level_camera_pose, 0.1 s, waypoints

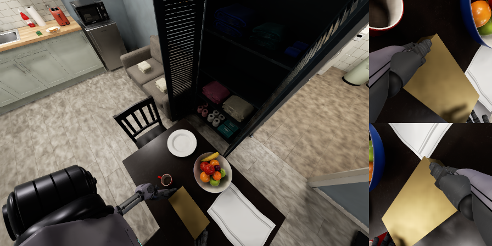R 50 945 -156, -51 20 84, 55 82 14, 32, tips 55 104 75, 31 145 95, 5 157 98, -20 147 95, -44 121 87. L -68 946 -16, 74 20 -64, -23 -82 -53, 32, tips 55 -104 74, 30 -145 95, 5 -156 98, -20 -147 95, -44 -122 85. Base. Camera 1070, 0 85 53, 100 0 0
R513736211449520584555582514032t500500500i500500500m500500500r500500500l500500500 L483736246574520436477418447032t500500500i500500500m500500500r500500500l500500500 B500500500

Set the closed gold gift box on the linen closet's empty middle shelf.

R512736212449516584553583516029i499496504m500494507r500497504l500502496 L484736245573516434474417451029i500502501m500504505r500503501l500501500
